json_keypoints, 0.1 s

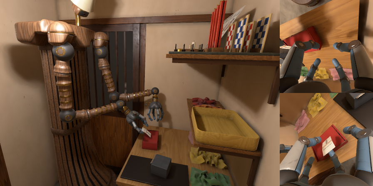R 546 82 988, 74 5 -67, -67 -7 -74, 46, tips 0 -37 184, 85 0 179, -6 29 185, -85 0 179. L 623 314 975, 12 -24 -96, -47 84 -27, 70, tips 0 45 179, 45 0 179, 0 -45 179, -45 0 179. Base. Camera 815 -1073 1624, -25 93 -26, 97 26 2
{"right": {"points": [457.4, 75.3, 1068.7, 568.0, 84.0, 1012.4, 523.9, 79.3, 963.6], "thumb": [0.0, -37.1, 183.7], "index": [85.0, 0.0, 178.8], "middle": [-5.9, 28.5, 184.8], "ring": [-84.9, -0.3, 178.6]}, "left": {"points": [608.7, 342.8, 1090.7, 601.7, 352.1, 963.0, 643.9, 276.0, 987.1], "thumb": [0.0, 45.0, 178.7], "index": [44.6, -0.2, 178.8], "middle": [-0.2, -44.9, 178.9], "ring": [-44.9, -0.2, 178.9]}, "base": [0.0, 0.0, 0.000]}

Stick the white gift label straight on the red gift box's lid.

{"right": {"points": [477.6, 92.4, 1063.0, 585.1, 101.2, 1003.3, 547.0, 97.2, 961.2], "thumb": [0.0, -37.2, 183.7], "index": [85.0, 0.0, 178.7], "middle": [-4.9, 18.5, 181.8], "ring": [-85.0, -0.3, 178.5]}, "left": {"points": [608.0, 344.9, 1090.7, 600.9, 354.9, 963.0, 643.4, 278.2, 986.9], "thumb": [0.0, 45.0, 178.5], "index": [45.0, -0.2, 179.1], "middle": [-0.2, -44.8, 179.4], "ring": [-44.8, -0.2, 179.3]}, "base": [0.0, -0.1, 0.000]}
